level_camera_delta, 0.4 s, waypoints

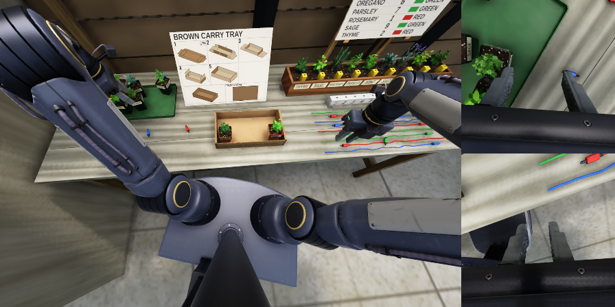R 401 480 261, 0 100 0, 98 0 -19, 26. L -414 477 456, 20 97 14, 50 2 -87, 61. Base. Camera 642, 0 92 39, 100 0 0

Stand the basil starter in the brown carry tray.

R499500500 L343499546497550503500 B500500500
